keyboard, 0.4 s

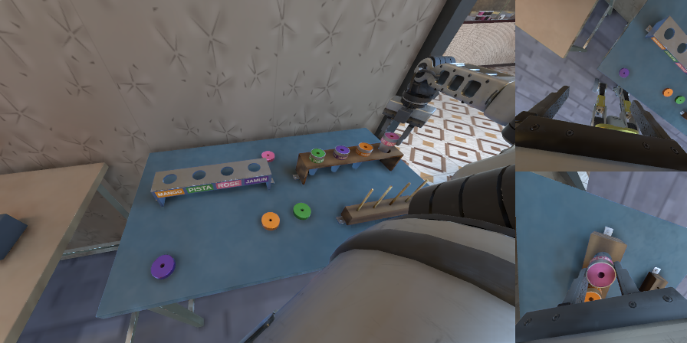R 448 364 511, 0 100 1, 66 0 -75, 45. L -336 143 71, 0 100 0, 82 0 58, 110. Base. Head -35 46. Camera 494, 0 72 70, 100 0 0

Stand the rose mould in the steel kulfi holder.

R> a18 r64 s3 x10
